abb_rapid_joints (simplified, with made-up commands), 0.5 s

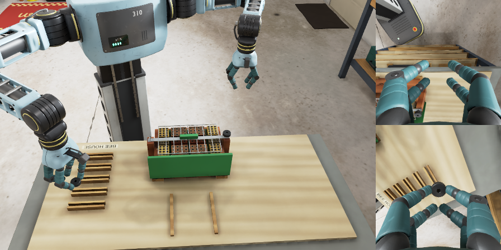R joints 99 60 -101 92 -86 86 -96, 509 -326 1031, 1 0 -100, 60 -80 1, 19, tips 19 -17 131, 19 18 131, -19 9 127, -19 -9 127. L joints 96 86 -93 128 -88 92 107, 362 323 1038, -1 0 -100, 44 90 0, 32, tips 18 24 131, 19 -24 131, -19 -24 131, -19 24 131. Torso joints 759. Base. Camera 1101 -291 1681, -65 35 -67, 47 88 0
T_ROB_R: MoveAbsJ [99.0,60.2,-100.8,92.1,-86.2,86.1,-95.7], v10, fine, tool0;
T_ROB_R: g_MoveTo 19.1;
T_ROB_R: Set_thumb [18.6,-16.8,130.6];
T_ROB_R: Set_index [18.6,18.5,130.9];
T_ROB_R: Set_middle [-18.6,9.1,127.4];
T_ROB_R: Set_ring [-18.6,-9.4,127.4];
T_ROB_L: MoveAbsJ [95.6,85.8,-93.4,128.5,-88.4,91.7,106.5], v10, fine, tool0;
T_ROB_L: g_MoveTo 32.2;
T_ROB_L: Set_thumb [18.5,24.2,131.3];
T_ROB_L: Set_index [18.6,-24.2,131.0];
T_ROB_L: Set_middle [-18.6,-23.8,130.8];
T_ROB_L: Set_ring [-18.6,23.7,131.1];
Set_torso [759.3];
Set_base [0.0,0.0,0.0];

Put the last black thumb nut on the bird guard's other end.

T_ROB_R: MoveAbsJ [97.3,49.1,-97.5,106.3,-86.1,86.6,-127.1], v300, fine, tool0;
T_ROB_R: g_MoveTo 3.7;
T_ROB_R: Set_thumb [18.6,-10.4,128.3];
T_ROB_R: Set_index [18.6,7.6,127.0];
T_ROB_R: Set_middle [-18.6,8.9,127.4];
T_ROB_R: Set_ring [-18.6,-9.0,127.5];
T_ROB_L: MoveAbsJ [95.6,85.9,-93.4,128.5,-88.4,91.7,106.5], v10, fine, tool0;
T_ROB_L: g_MoveTo 32.1;
T_ROB_L: Set_thumb [18.5,24.1,131.4];
T_ROB_L: Set_index [18.6,-24.1,131.0];
T_ROB_L: Set_middle [-18.6,-23.5,131.1];
T_ROB_L: Set_ring [-18.6,23.8,131.1];
Set_base [0.0,-0.2,0.0];
